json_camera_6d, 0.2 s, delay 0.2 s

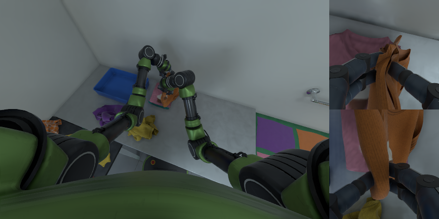R 11 -117 736, -5 18 98, 96 27 0, 4, tips 0 -17 145, 12 3 147, -12 6 147. L 24 -241 814, 25 24 94, 95 13 -29, 3, tips 0 12 145, 12 -7 147, -12 -10 145. Base. Head 5 62. Camera 784, 0 -47 -88
{"right": {"position": [0.011, -0.117, 0.736], "rotation": [0.265, -0.945, 0.190, 0.963, 0.269, 0.000], "gripper": 0.004, "thumb": [0.000, -0.017, 0.145], "index": [0.012, 0.003, 0.147], "middle": [-0.012, 0.006, 0.147]}, "left": {"position": [0.024, -0.241, 0.814], "rotation": [0.187, -0.962, 0.198, 0.950, 0.126, -0.287], "gripper": 0.003, "thumb": [0.000, 0.012, 0.145], "index": [0.012, -0.007, 0.147], "middle": [-0.012, -0.010, 0.145]}, "base": [0.000, 0.000, 0.000], "head": [0.089, 1.083]}

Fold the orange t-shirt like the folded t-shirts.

{"right": {"position": [0.045, -0.113, 0.722], "rotation": [0.244, -0.954, 0.175, 0.967, 0.253, 0.032], "gripper": 0.000, "thumb": [0.000, 0.003, 0.137], "index": [0.012, -0.012, 0.139], "middle": [-0.012, -0.009, 0.140]}, "left": {"position": [0.053, -0.238, 0.801], "rotation": [0.160, -0.971, 0.179, 0.961, 0.113, -0.251], "gripper": 0.000, "thumb": [0.000, -0.004, 0.137], "index": [0.012, 0.008, 0.140], "middle": [-0.012, 0.000, 0.141]}, "base": [0.000, 0.000, 0.000], "head": [0.089, 1.083]}
